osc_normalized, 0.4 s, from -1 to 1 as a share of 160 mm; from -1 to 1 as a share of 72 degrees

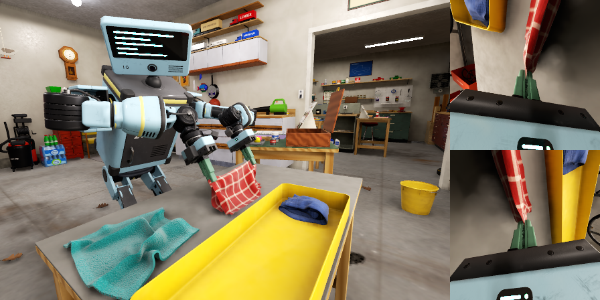R 611 -97 97, 51 5 -86, 86 8 51, 2. L 590 146 99, 52 4 -86, -85 -8 -52, 2. Base. Camera 1068 -535 302, -66 73 -18, 74 67 -2

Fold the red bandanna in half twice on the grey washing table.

[-0.384, -0.039, -0.269, 0.005, -0.052, 0.002, 0.96, -0.381, -0.032, -0.267, 0.010, -0.055, 0.005, 1.00, 0.000, 0.000, 0.000]
